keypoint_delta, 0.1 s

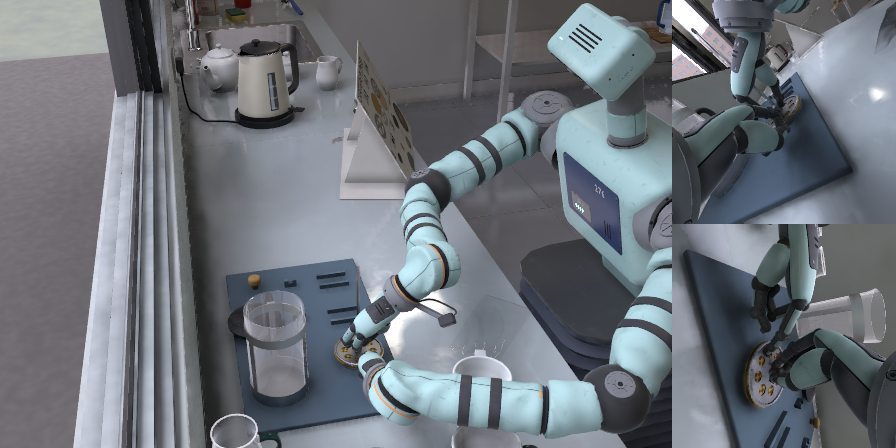R 25 850 990, -24 89 38, -85 0 -53, 4, tips 13 32 105, 20 47 105, 5 49 106. L 41 880 912, -6 94 33, 37 33 -87, 0, tips 28 -66 79, 24 -93 102, 5 -34 54. Base. Camera 889, -1 52 85, 100 2 0

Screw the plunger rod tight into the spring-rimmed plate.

R500500499495499499503499504t502511496i499495498m500493496 L500503501500500497500501497t500499499i499506502m500500500 B500500500
